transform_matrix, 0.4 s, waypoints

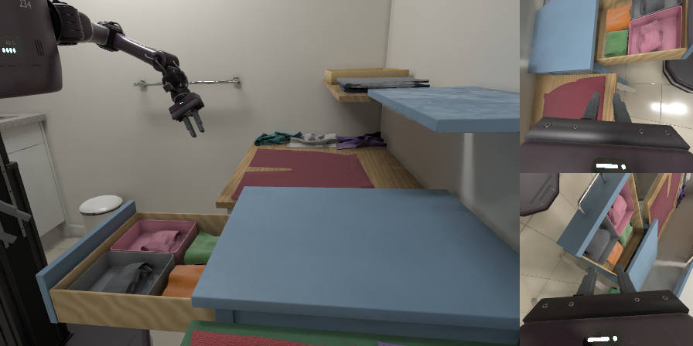R 221 -221 226, 63 40 -66, 40 56 72, 36. L 411 324 299, 45 -42 -79, -87 0 -50, 24. Base. Camera 775 -691 510, -14 93 -33, 99 14 -4
right matrix: -0.663 0.404 0.631 0.221 0.725 0.558 0.404 -0.221 -0.189 0.725 -0.663 0.226; gripper: 0.036
left matrix: -0.205 -0.867 0.454 0.411 -0.909 -0.003 -0.416 0.324 0.363 -0.498 -0.788 0.299; gripper: 0.024
base: 0.000 0.000 0.000

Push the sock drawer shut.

right matrix: -0.562 0.414 0.716 0.174 0.825 0.343 0.449 -0.203 -0.060 0.843 -0.535 0.205
left matrix: -0.205 -0.867 0.454 0.412 -0.909 -0.003 -0.416 0.324 0.362 -0.498 -0.788 0.298
